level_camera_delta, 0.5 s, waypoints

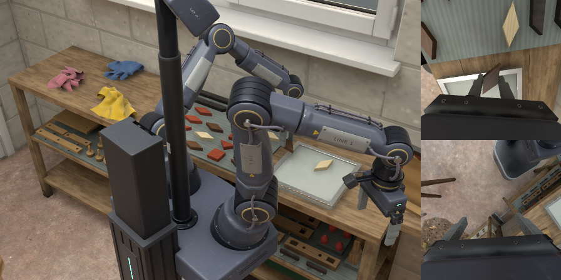R 366 872 836, -1 100 0, -29 0 96, 110. L 249 1097 1460, -1 100 0, 76 1 65, 34. Base. Camera 1174, -2 60 80, 100 3 0

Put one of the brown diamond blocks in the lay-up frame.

R500500499500500500500 L587510449500561499494 B500500500
